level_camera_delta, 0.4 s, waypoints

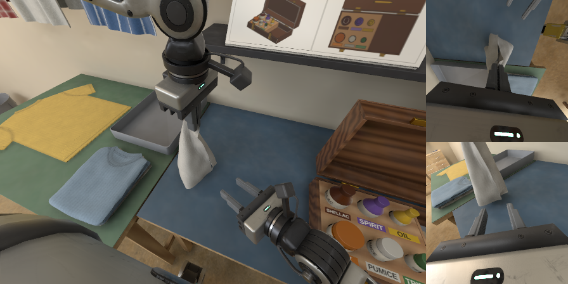R 51 393 194, -59 35 73, 78 1 63, 44. L -42 240 271, -3 99 12, -53 9 -85, 2. Base. Head 20 48. Camera 495, 0 74 67, 100 0 0

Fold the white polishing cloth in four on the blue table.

R500500502501500500500 L500500500500498500498 B500500500
